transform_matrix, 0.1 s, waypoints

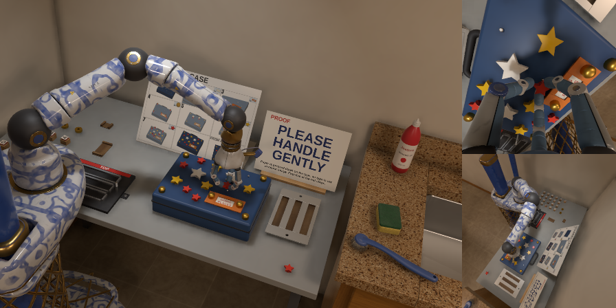R 290 -515 111, 1 -1 -100, -100 6 -1, 19, tips 0 -18 146, 16 9 146, -14 8 147. Base. Camera -899 -744 1215, 76 15 -63, 26 -96 9
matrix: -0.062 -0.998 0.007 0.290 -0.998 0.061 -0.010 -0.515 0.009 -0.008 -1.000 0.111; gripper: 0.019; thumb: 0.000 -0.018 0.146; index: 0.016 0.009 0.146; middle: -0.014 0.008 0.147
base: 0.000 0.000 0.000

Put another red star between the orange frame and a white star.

matrix: -0.060 -0.998 0.010 0.290 -0.998 0.060 -0.008 -0.516 0.008 -0.010 -1.000 0.111; gripper: 0.004; thumb: 0.000 -0.015 0.145; index: 0.011 0.006 0.144; middle: -0.010 0.006 0.144
